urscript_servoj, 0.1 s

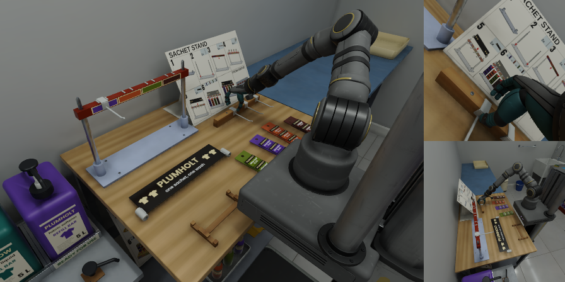R joints 73 56 43 103 10 1 -64, 511 -230 54, 12 0 -99, 99 0 12, 41, tips 13 12 105, 18 65 105, 3 67 105. Torso joints 587. Base. Camera -43 551 628, 50 -59 -63, -74 -67 4
servoj([1.2655, 0.9728, 0.7502, 1.7901, 0.1779, 0.0170, -1.1211])
rq_move(124)
set_thumb([0.013, 0.012, 0.105])
set_index([0.018, 0.065, 0.105])
set_middle([0.003, 0.067, 0.105])
set_torso([0.587])
set_base([0.000, 0.000, 0.0000])

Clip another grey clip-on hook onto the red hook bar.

servoj([1.2626, 1.0240, 0.7459, 1.7766, 0.1587, -0.0103, -1.1357])
rq_move(149)
set_thumb([0.013, 0.015, 0.105])
set_index([0.018, 0.062, 0.105])
set_middle([0.003, 0.062, 0.105])
